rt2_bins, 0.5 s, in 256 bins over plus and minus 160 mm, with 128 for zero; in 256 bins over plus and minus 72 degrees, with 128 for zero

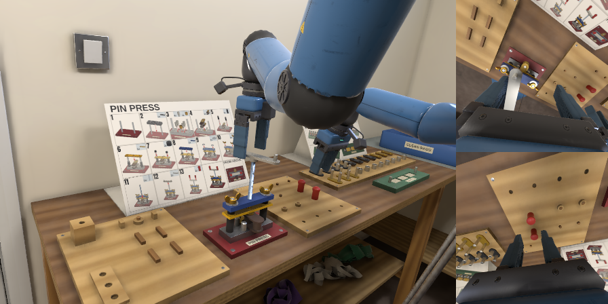R 488 -300 917, 26 -2 -97, 5 100 0, 38. L 502 -24 1006, 0 1 -100, 35 -94 -1, 94. Base. Camera 2 450 1204, 74 -60 -30, -61 -79 7

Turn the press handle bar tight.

0 128 128 128 128 128 128 152 114 89 127 128 129 148 0 128 128 128
